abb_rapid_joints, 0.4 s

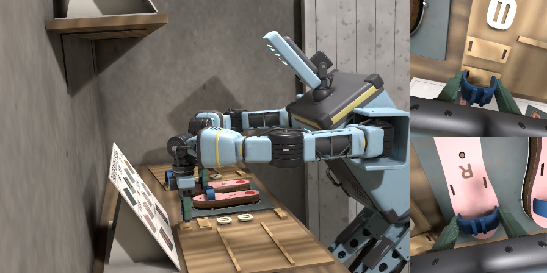R joints 120 22 -81 86 85 -97 62, 567 -93 55, 2 0 -100, -1 100 0, 69. L joints 127 23 -93 59 94 -90 36, 665 199 56, 1 0 -100, -1 100 0, 57. Torso joints 306. Base. Camera 793 1574 559, -14 -97 -19, -99 16 -6
T_ROB_R: MoveAbsJ [119.9,22.4,-80.7,85.8,85.2,-97.1,61.9], vmax, fine, tool0;
T_ROB_R: g_MoveTo 69.2;
T_ROB_L: MoveAbsJ [127.5,22.8,-93.4,58.6,94.0,-90.0,36.1], vmax, fine, tool0;
T_ROB_L: g_MoveTo 56.6;
Set_torso [305.8];
Set_base [0.0,0.0,0.0];

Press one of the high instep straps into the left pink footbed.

T_ROB_R: MoveAbsJ [118.7,22.7,-81.0,85.8,84.6,-96.1,61.6], vmax, fine, tool0;
T_ROB_R: g_MoveTo 60.7;
T_ROB_L: MoveAbsJ [132.5,23.8,-92.7,72.5,97.5,-93.2,49.2], vmax, fine, tool0;
T_ROB_L: g_MoveTo 48.2;
Set_torso [304.1];
Set_base [-0.1,0.0,0.0];
